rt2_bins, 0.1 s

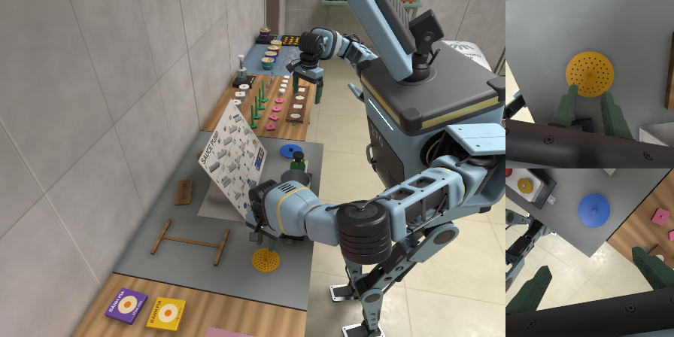R 253 -396 282, 1 0 -100, 55 -83 1, 110. L 497 161 87, 0 0 -100, 75 -66 0, 32. Base. Camera 582 783 916, -7 -76 -64, -99 11 -3

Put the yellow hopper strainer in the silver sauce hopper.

0 127 127 128 128 128 128 0 128 128 128 128 128 128 180 128 128 128
